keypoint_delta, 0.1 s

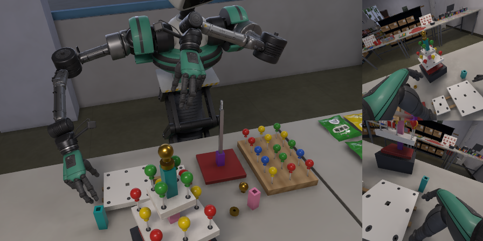R -328 702 672, 34 94 5, 14 0 -99, 96, tips 15 -10 124, 24 101 126, 6 104 126, -10 40 66, -21 39 60. L -30 424 761, -32 94 -10, -30 0 96, 96, tips 15 9 124, 23 -103 125, 6 -103 125, -10 -40 66, -22 -39 59. Base. Camera 754, -3 56 83, 100 6 0

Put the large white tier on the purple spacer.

R500500500501500495499500504t500500500i500502500m500500500r500501500l500500500 L486538493500500501500500500t500500500i500500500r500500500l501500500 B500500500
